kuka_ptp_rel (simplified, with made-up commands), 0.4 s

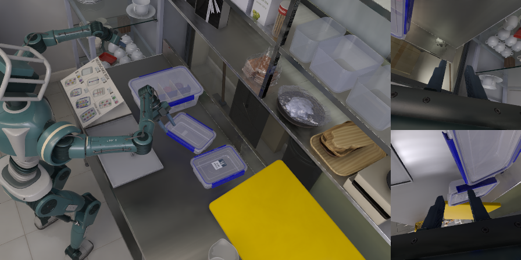R joints 84 45 -85 88 48 -116 134, 529 -391 155, 6 -70 -72, 98 -11 19, 42. L joints 101 19 -91 56 74 -62 44, 732 134 272, 67 -7 -74, -1 99 -10, 34. Torso joints 398. Base. Camera -414 -1073 1508, 57 32 -76, 60 -79 11

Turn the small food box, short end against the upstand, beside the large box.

R: PTP_REL {A1 0.03, A2 0.04, A3 0.02, A4 0.15, A5 0.02, A6 -0.10, A7 0.07}
L: PTP_REL {A1 0.04, A2 0.15, A3 0.00, A4 0.25, A5 -0.03, A6 -0.02, A7 0.11}
SET_base({forward -7.8, left -37.0, turn_left 6.08})
